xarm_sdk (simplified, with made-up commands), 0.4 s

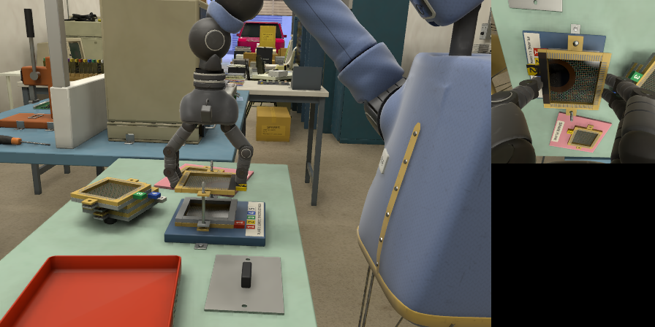R 522 10 102, 1 0 -100, 100 -5 1, 106, tips 0 -65 177, 15 63 178, -15 64 178. Base. Camera 455 829 379, -1 -96 -29, -100 0 3
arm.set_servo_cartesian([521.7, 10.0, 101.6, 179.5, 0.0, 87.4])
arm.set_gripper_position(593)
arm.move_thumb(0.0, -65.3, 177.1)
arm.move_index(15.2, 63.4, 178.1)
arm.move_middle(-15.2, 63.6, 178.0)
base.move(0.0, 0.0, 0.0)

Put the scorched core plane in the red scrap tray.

arm.set_servo_cartesian([524.2, 19.6, 154.6, 179.8, -0.1, 75.1])
arm.set_gripper_position(509)
arm.move_thumb(0.0, -35.8, 175.1)
arm.move_index(15.2, 36.8, 177.2)
arm.move_middle(-15.2, 36.6, 177.0)
base.move(0.0, 0.1, 0.0)
